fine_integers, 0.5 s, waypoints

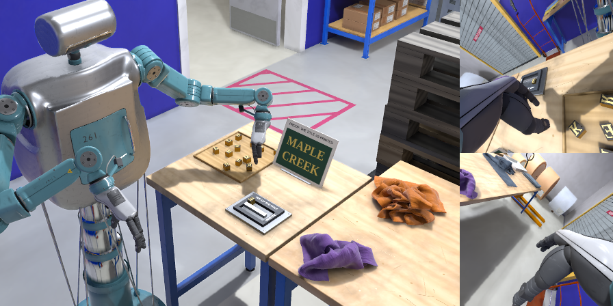R 449 -164 279, 0 0 -100, 100 0 0, 96, tips 15 -12 123, 21 106 124, 4 106 125. L 252 550 93, 0 0 -100, -62 79 0, 20, tips 15 -22 125, 15 -72 126, 6 -43 74. Base. Camera 1453 -781 1274, -60 59 -54, 71 71 -1
44875,-16440,27880,-22210,-22207,-16,9600,1501,-1202,12307,2122,10562,12426,404,10631,12533,25179,55011,9282,10295,-29678,32,2046,1514,-2216,12485,1492,-7205,12560,631,-4321,7380,0,0,0

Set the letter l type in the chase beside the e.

44870,-16451,27877,-22217,-22209,-7,9600,1500,-1198,12309,2123,10560,12426,403,10630,12534,18524,63822,9333,15824,-27080,-87,2044,1529,-2207,12487,1485,-7177,12555,627,-4336,7370,4,1,-1
